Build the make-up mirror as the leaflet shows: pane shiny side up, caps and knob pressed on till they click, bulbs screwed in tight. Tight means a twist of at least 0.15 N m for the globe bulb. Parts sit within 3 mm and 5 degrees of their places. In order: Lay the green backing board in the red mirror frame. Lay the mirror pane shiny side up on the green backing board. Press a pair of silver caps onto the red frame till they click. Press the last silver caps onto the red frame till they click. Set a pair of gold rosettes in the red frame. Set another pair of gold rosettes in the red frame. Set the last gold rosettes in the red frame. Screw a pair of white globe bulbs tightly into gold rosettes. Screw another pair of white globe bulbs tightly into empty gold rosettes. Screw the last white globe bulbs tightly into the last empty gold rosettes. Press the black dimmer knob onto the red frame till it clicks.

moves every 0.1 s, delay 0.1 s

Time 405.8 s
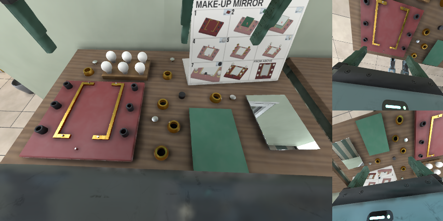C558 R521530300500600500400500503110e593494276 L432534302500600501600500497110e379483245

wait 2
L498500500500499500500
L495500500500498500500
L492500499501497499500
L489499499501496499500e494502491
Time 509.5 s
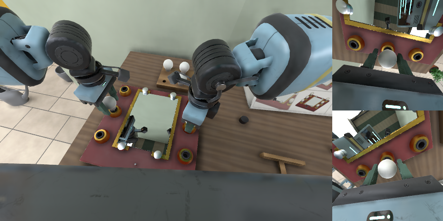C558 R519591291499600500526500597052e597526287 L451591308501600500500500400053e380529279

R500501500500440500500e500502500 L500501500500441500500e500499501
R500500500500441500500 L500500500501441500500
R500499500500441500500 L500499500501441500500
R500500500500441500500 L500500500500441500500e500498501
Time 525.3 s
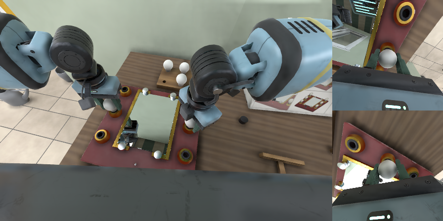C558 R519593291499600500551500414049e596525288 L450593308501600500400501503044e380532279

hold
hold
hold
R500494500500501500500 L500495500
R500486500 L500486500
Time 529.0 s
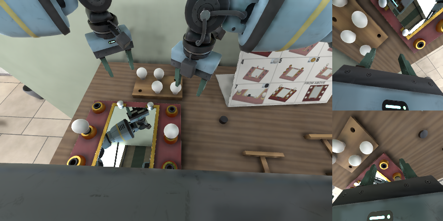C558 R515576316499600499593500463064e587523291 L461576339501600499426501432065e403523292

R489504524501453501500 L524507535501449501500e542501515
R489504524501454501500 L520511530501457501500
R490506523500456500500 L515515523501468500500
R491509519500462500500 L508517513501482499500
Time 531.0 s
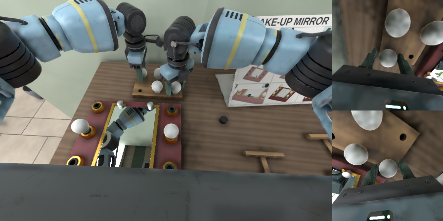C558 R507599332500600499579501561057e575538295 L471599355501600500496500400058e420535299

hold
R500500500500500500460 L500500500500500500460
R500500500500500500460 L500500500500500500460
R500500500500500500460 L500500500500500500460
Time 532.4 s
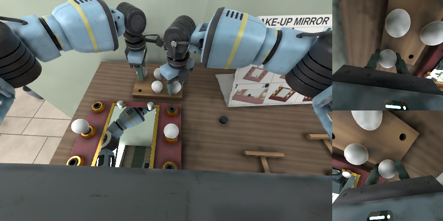C558 R507596332499600500579501561043e575536295 L471597355501600500496500400043e420534299

R500474499 L500476499
R500468500 L500470500
R500466499500497500500 L498467498500497500500
R499473492500481500500 L489468488500482501500e482479493
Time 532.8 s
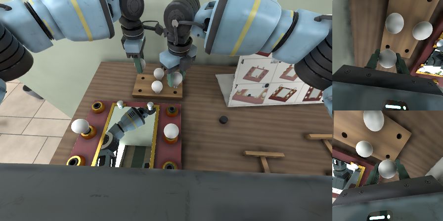C558 R507583332499600500578501562043e576530294 L470585355501600500497500400043e419529298

R497482485500464500500 L478471476500466501500e466478487
R497491481500455500500 L471479469500456500500e458483484
R496495480500452500500 L468487466500452500500e457489482
R497499480499451500500 L468494464499449500500e457493479
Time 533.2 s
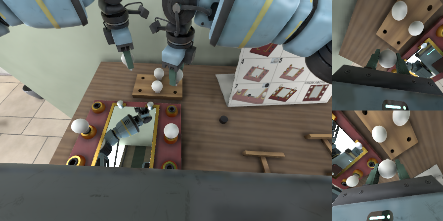C558 R506578324499600500527500596043e578528294 L460575343501600501554500416043e403521292

R497501479499450500500 L467498463499447500500e458494476
R497501479500449500500 L467500463499447500500e460494474
R497501479500448500500 L466502463499447500500
R497503479500449500500 L467506463500447500500
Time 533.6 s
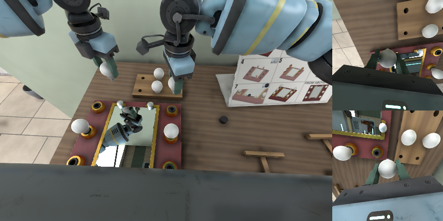C558 R505578315499600500454500589043e580529294 L446575327501600500598499478043e385519281

R497506479499450500500 L467510464500448500500
R497508482500457500500 L473516470499457500500e472505473
R497510486500466500500 L480521477499467500500
R499513492500480500500 L489520487499481500500
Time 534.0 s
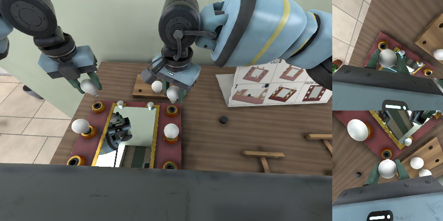C558 R504582307499600500410499544043e580532294 L435581313501600500591499541043e373522269

R500513498499493500500 L496516496
R500509500 L500509500500499500500
hold
hold
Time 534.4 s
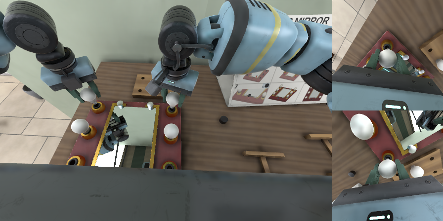C558 R503585307499600499407500538043e580534294 L434585312501600500588499547043e372524268

hold
L500500500
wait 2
L498501500
L497502500
R500503501 L498504500
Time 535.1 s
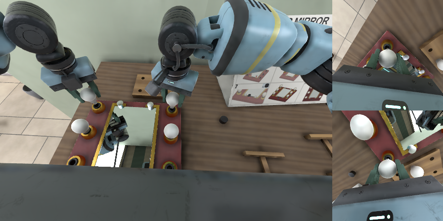C558 R503585307499600499408500538043e580534294 L433585312501600500588499547043e371524268

R500507501 L500506500
R500509501 L501508500
R500509500 L501509500
R499509500 L500509500
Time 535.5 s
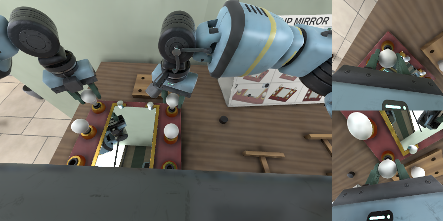C558 R503588307499600499408500538043e580536294 L433588312501600500589499547043e371525268

R500508500 L500509500
R500505500 L500506500
hold
hold
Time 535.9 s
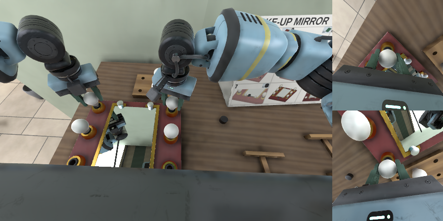C558 R503591307499600499408500538043e580537294 L433591312501600500589499547043e371526269

L500500500
hold
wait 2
R500502500500521500507 L500501500500523500508
R500502500500543500500 L501502499500546500500
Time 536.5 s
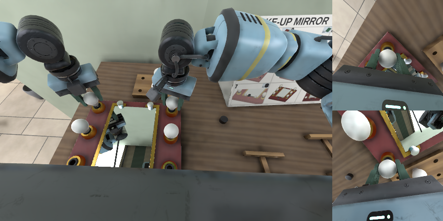C558 R503591307499600499413500548043e580537294 L433591312501600500594499535043e371526269

R500502500500552500500 L501502499500555500500e499500499
R500502501500552500500 L500502499499556500500
R500502501500553500500 L500502499499556500500
R500502501500553500500 L500502499499556500500e500501500
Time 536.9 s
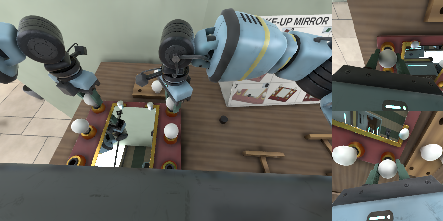C558 R503591307499600499471500596043e580538294 L433591312501600500589499455043e371527269

R500502501500553500500 L500502498499557500500
R500502501500553500500e500498500 L500502498499556500500
R500502501500553500500 L499502498499555500500
R501502501500554500500 L499502498499557500500e498501498
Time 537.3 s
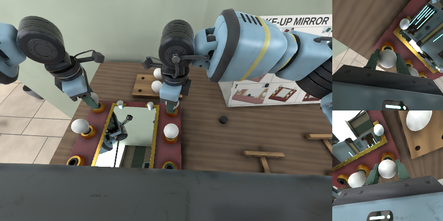C558 R503591307499600500546501589043e580537294 L434591312501600501527500404043e371528269

R501502501499553500500 L499502499499557500500
R501502501499553500500 L499502499499556501500
R501502501499553500500e500502500 L499502499499555501500e500501500
R501502501500553500500 L498502499499556500500
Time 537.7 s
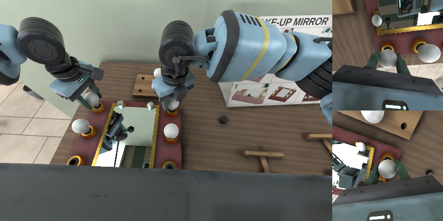C558 R503591307499600499595501530043e580538294 L434591312501600501446501416043e371529269

R501502501500553500500 L498502499499556500500
R501502501499554500500e501499500 L498502499500557501500e500500500
R501502500499553500500 L498502500500556501500
R501502500500553500500 L498502500499556501500
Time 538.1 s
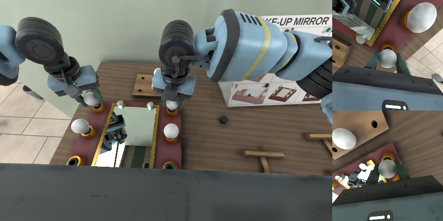C558 R503591307499600499589501455043e580537294 L433591312502600501401502483043e370529268

R501502500500553500500 L498502500499556501500e500502501
R501502500500545500510 L499502500500548501510
R501502500500507500509 L499502500500508501509
R501502500500466500500 L499502500500465501500e500498501
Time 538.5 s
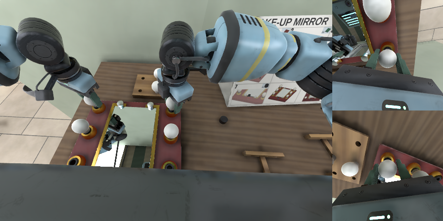C558 R504592307499600500556500417052e581538294 L433592312501600500407501537052e370530268

R500500500500445500500 L500500501500445500500
R500500500500441500500 L500499500500442500500
R500500500500441500500 L500500500500442500500e500498501
R500500501500442500500 L500500500500441500500
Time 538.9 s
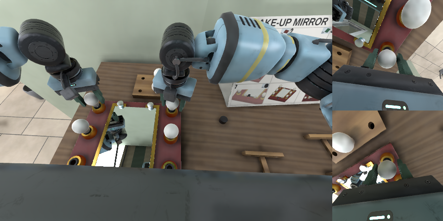C558 R504592307499600499599501488052e581539294 L433592312501600500411501455052e371530269

R500500500500442500500 L500500500500441500500e501498500
R499500500500441500500 L500501500500441500500
R499500500501440500500 L500500500500441500500e501498500
R500500500500440501500 L500500500500440500500
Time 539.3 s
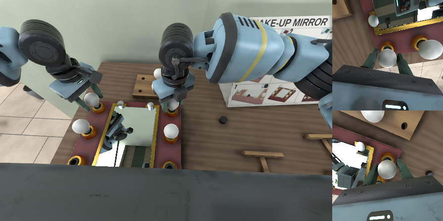C558 R503592307500600499574501568052e580539294 L433592312501600500477500403052e371529269

R501500500500441500500 L500500500500441500500e501498500
R500500500500441500500 L500500500500441500500
R499500500500441500500e500498500 L500499500500441500500e502497500
R500499500500442500500 L500500500500441500500
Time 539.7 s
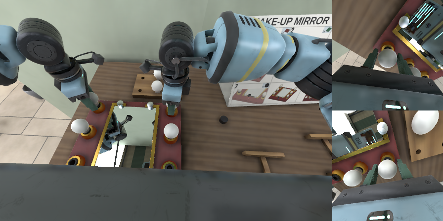C558 R503591307499600499494501600052e580538294 L433591312501600500561499421052e371528268

R500500500500442500500 L500500500500441500500
R500501500500441501500 L500500500500442500500e500499500
R500500500500441501500 L500500500500442500500
R500500500500441500500 L501500500500441500500e500498500
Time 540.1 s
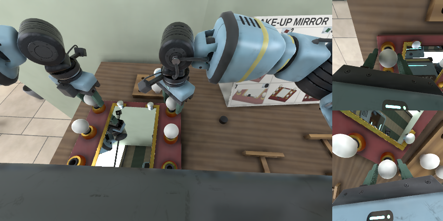C558 R503592307499600499420499560052e581538294 L433592312501600500600499496052e371528269

R500500500500441500500 L500500500500441500500
R500500500500441500500 L500500500500441500500e499497499
R500500500500441500500 L500500500500441500500
R500500500500441500500 L501500500501441500500e501496500
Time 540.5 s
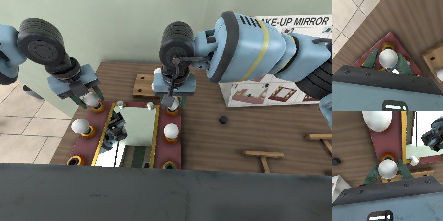C558 R503592307499600499403499477052e580539294 L433592312501600500567500574052e371527269

R500500500500441500500e501498500 L500501500500441500500
R500499500501449500488 L500500500500449500488
R499499500501489500500 L500500500500489500500
R500502499500533500500 L500501499500533500500
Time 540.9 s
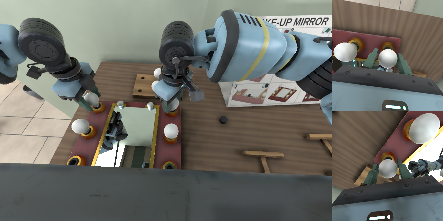C558 R503591307499600500432499426044e580538294 L433592312501600500515500599052e371526269

R500502500499556500500 L500500500500555500500
R500502500499559500500 L500500501500558500500e500501500
R500502500500560500500 L500500499500559500500
R500502501500560500500e500498500 L500500499499559500500
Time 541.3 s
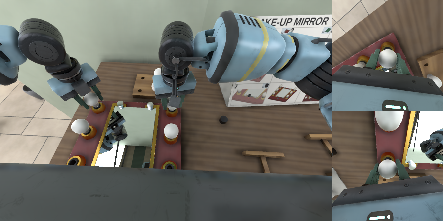C558 R503591307499600499400499501043e580539294 L433592312501600500583499555044e371527269

R500502501500560500500 L500500499499560500500
R500502500500560500500e500501500 L500500499500559500500e500500500
R500502500500560500500 L500500499500559500500
R500502500500560500500 L500500499500559500500
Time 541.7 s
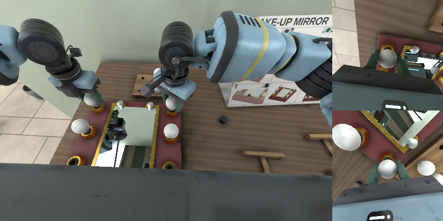C558 R503591307499600500437500578043e580538294 L433592312501600500595499470044e371528268

R500502500500560500500 L500500499500559501500e500501500
R500502500500560500500e500498500 L500500499500559501500
R500502500500560500500 L500500499500559501500
R500502500499560500500 L500500499500559500500e501501500
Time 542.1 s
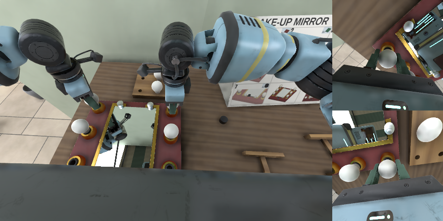C558 R503592307499600500520500598043e580538294 L433592312501600500539500408044e371528269

R500502500499560500500 L500500499500559500500
R500502500500560500500 L500500499500559501500
R500502500500560500500e500503500 L500500499500559501500e500500500
R500502500500559500500e501499500 L500500499500559500500
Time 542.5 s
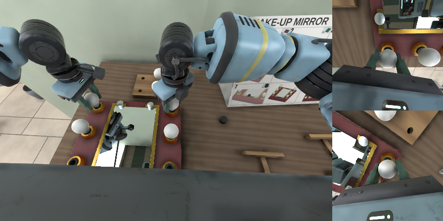C558 R503592307499600500588501547043e580539294 L433592312501600500453501412044e371529269

R500502500500559500500 L500500499499559500500
R500502500499560500500 L500500499499559500500e500501501
R500502500499561500500 L500500499500559500500
R500502501500560500500 L500500499500559500500e500499500
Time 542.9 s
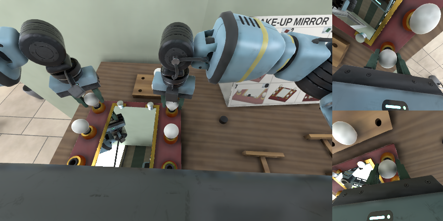C558 R503592307499600499593500463043e580538294 L433593312501600500402501479044e371530269

R500502501500560500500 L500500499500560500500
R500502501500555500500 L500500499500555500500
R500502500500536500500 L500500499500535500500
hold
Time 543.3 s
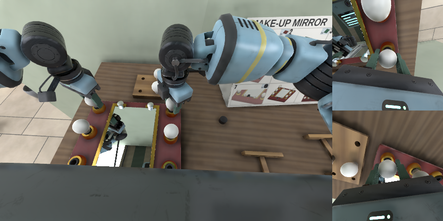C558 R503593307499600499544500410043e580539294 L433593312501600500413501550044e371531269

L500500499500502500500
hold
R500500500
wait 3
R500501500500476500509 L500500499500475500510
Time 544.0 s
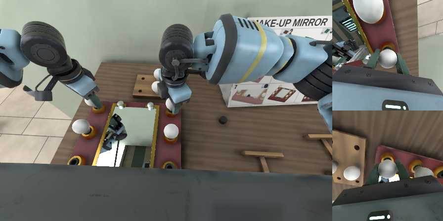C558 R503593307499600499542500409043e580539294 L433593312502600500415501552044e370531269

R500501500500452500500 L500500499500451500508
R500501500500442500500 L500500500500441500500e501498501
R500500500500441500500 L500500500500441500500
R500500500500440500500 L500499500500440500500
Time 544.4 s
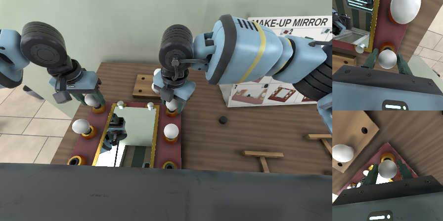C558 R503593307499600499594500465052e580540294 L433593312501600500403501476052e371531269

R500500500501441500500 L500500500500441500500e501498501
R500500500500441500500 L500500500500441500500
R500500500500441500500 L500500500500441500500
R500500500500441501500e500497500 L500500500500441500500e500498500
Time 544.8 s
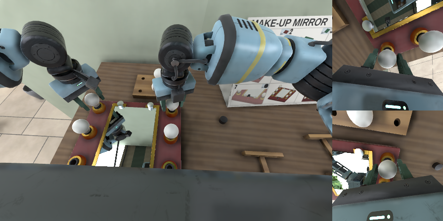C558 R503593307500600499586501550052e580540294 L433593312501600500457501410052e371531269

R500500500500441501500 L500500500500441500500
R501500501500442500500 L500500500500442500500
R500500500500441500500 L500500500500441500500e501499501
R499500500500441500500 L500500501500441500500
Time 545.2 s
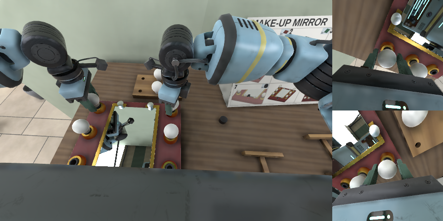C558 R503593307499600499517501599052e580539294 L433593312501600500541500409052e371530269

R500500500500440500500 L500500501500441500500e500498500
R500500500500441500500 L500500500500441500500
R500500500500442501500 L500500500501441500500e500498500
R500500500500441501500 L500501500500441500500
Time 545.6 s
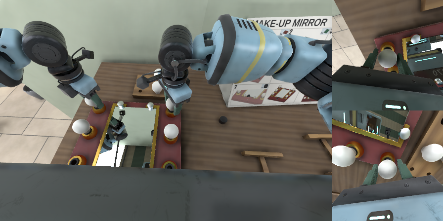C558 R503593307499600499435500576052e580539294 L433593312501600500597499474052e371530269

R500500500500441500500 L500500500500441499500
R500500500500441500500 L500500500500441500500e499498500
R500500500500441500500 L500500500500441500500
R500500500500441500500 L500499500500441500500
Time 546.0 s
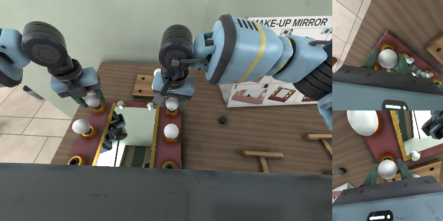C558 R503593307499600499400499498052e580539294 L433593312501600500582499558052e371530269

R500500500500441500500e500497500 L500500499500441500500e500498499
R500500500500440500500 L500500500500441500500
R500500500500448500488 L500500500500449500489
R500500500500490500500 L500501500500489500500
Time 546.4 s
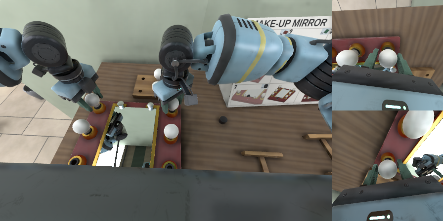C558 R503593307499600499434499425044e580539294 L433593312501600500512500599045e371530269

R500500501500534500500 L500501499500533500500e499499500
R500500501500555500500 L500501499500555500500
R500500501500559500500 L500501500500559500496
R500500501500559500500e501498500 L500501500500560500500e500500500
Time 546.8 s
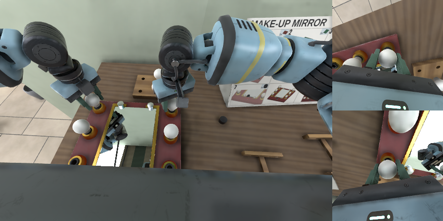C558 R503593307499600499402499479043e580540294 L433593312501600500569499572043e371530269

R500500501500560500500 L500501500500560500500
R500500501500560500500 L500501500500560500500
R500500500500559500500 L500501500500559500500e499500500
R500500500500559500500 L500501500500559500500
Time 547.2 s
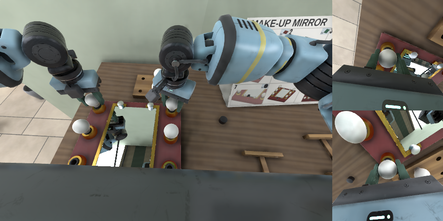C558 R503593307499600499422500562043e580539294 L433593312501600500600499492043e371530269

R500500500500559500500 L500501500500559500500
R500500500500559500500e499498500 L500501500500559500500e500500501
R500500500499560500500 L500501500500559500500
R500500500499559500500 L500501500500559500500
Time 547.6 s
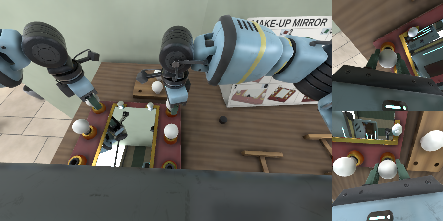C558 R503594307499600500499500600043e580539294 L433594312501600500557499418043e371530269

R500500500499559500500 L500501499500559500500e501500501
R500500500499559500500 L500501499500559500500
R500500500499559500500 L500501499500559500500
R500500500499559500500e500498500 L500501499500559500500e500500501
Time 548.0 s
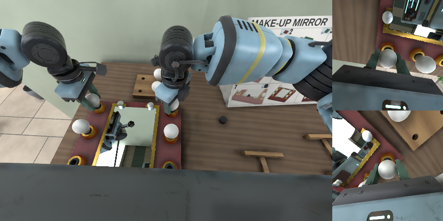C558 R503593307499600500576501565043e580540294 L433593312501600500474501403043e371531269

R500500500499560500500 L500501499500560500500
R500500500500560500500 L500501499500560500500
R500500501500559500500 L500501499500559501500e501500501
R500500501500558500500 L500501499500558500500
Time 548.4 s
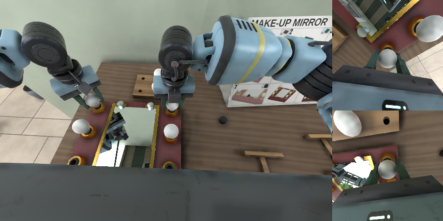C558 R503594307499600499599500483043e580540294 L433594312501600500409501458043e371531269

R500500501500560500500 L500501499500560500500
R500500501500559500500 L500501499500559501500e500501501
R500500501500551500510e502500500 L500501499500551500510
R500500501500510500509 L500501499499510500509
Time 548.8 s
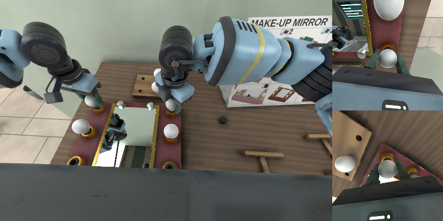C558 R503593307499600499554500416043e580540294 L433593312502600500408501540046e371530269

R500500501500467500500 L500500499500466501500
R500502499500445500500 L500500500500445501500
R500500499500441500500 L500499500500442500500
R500500499500441500500 L500500500500441500500e501498501
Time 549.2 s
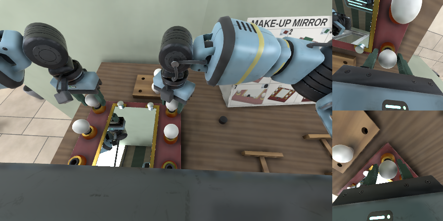C558 R503594307499600499594500465052e580540294 L433594312501600500403501476052e371532269

R500500500500441500500 L500500500500441500500
R501500500500441500500 L500500500500441500500
R500499500500441501500e500496500 L500500500500441500500e500498499
R500500500500441501500 L500500500500441500500
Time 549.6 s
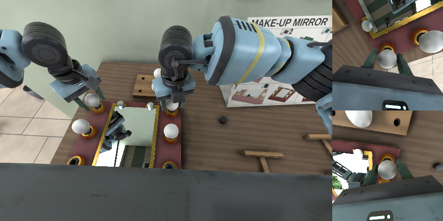C558 R503593307499600499586501550052e580540294 L433594312501600500457500410052e371531269

R500500500501441500500 L500500500500441500500
R500500500501440500500 L500500500500440500500e500499500
R500500500500440500500 L500500501500440500500
R500500500500442500500 L500500500500442500500
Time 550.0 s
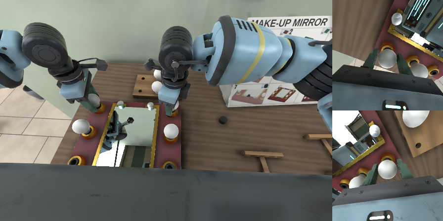C558 R503594307500600500516500599052e580539294 L433594312501600500542499409052e371531269

R500500500500442500500 L500500500500442500500e500498500
R500500500500441500500 L500500500500441500500
R500500500500441500500 L500500500500441500500
R500500500500441500500 L500500500500441500500e499497500
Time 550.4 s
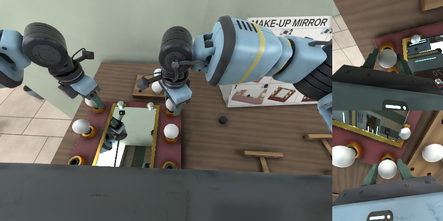C558 R503594307499600500435500576052e580539294 L433594312501600500597499474052e371531269

R500500500500441500500 L500500500500441500500
R500500500500441500500 L500500500500441500500
R500500500500441500500 L500500500500441500500e499499500
R500500500500441500500 L499500500500440500500
